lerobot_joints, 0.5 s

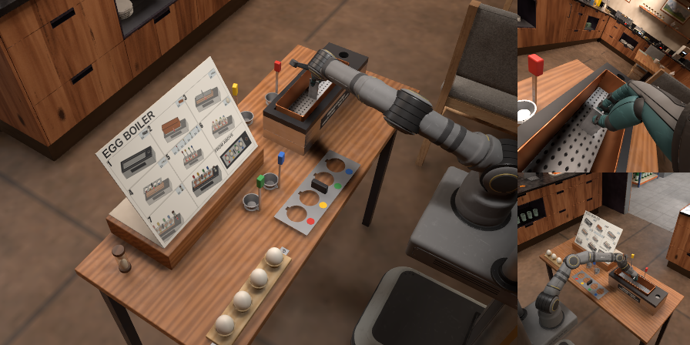R joints -21 62 -54 66 11 44 84, 644 -173 137, 29 -3 -96, 5 -100 5, 0, tips 13 32 105, 18 44 105, 3 43 106. Torso joints 548. Base. Camera 108 962 1180, 35 -54 -77, -84 -54 -1
{"j1.pos": -21.4, "j2.pos": 62.2, "j3.pos": -54.0, "j4.pos": 65.6, "j5.pos": 10.9, "j6.pos": 44.4, "j7.pos": 83.9, "grip.pos": 0, "thumb_x.pos": 12.7, "thumb_y.pos": 31.9, "thumb_z.pos": 104.7, "index_x.pos": 18.0, "index_y.pos": 44.2, "index_z.pos": 105.1, "middle_x.pos": 2.6, "middle_y.pos": 43.3, "middle_z.pos": 105.8, "t1.pos": 548.3, "forward.pos": 0.0, "left.pos": 0.0, "turn_left.pos": 0.0}

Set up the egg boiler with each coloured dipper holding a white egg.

{"j1.pos": -21.4, "j2.pos": 63.7, "j3.pos": -53.5, "j4.pos": 66.4, "j5.pos": 11.2, "j6.pos": 42.6, "j7.pos": 84.9, "grip.pos": 5, "thumb_x.pos": 12.7, "thumb_y.pos": 28.9, "thumb_z.pos": 104.8, "index_x.pos": 18.0, "index_y.pos": 47.1, "index_z.pos": 105.2, "middle_x.pos": 2.6, "middle_y.pos": 46.2, "middle_z.pos": 105.9, "t1.pos": 548.4, "forward.pos": 0.0, "left.pos": 0.0, "turn_left.pos": 0.0}
